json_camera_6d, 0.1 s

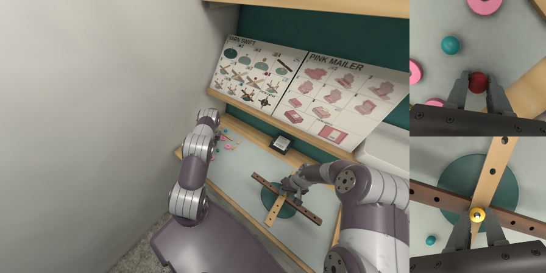R 412 291 703, 0 66 75, -97 -18 16, 27. L 59 52 1006, -1 66 75, -97 -17 14, 33. Base. Camera 813, 0 -66 -75
{"right": {"position": [0.412, 0.291, 0.703], "rotation": [-0.235, 0.734, -0.637, -0.972, -0.175, 0.156], "gripper": 0.027}, "left": {"position": [0.059, 0.052, 1.006], "rotation": [-0.223, 0.733, -0.643, -0.975, -0.172, 0.142], "gripper": 0.033}, "base": [0.000, 0.000, 0.000]}

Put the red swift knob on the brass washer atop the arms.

{"right": {"position": [0.412, 0.294, 0.707], "rotation": [-0.235, 0.735, -0.636, -0.972, -0.175, 0.156], "gripper": 0.001}, "left": {"position": [0.059, 0.053, 1.006], "rotation": [-0.223, 0.738, -0.637, -0.975, -0.173, 0.141], "gripper": 0.023}, "base": [0.000, 0.000, 0.000]}
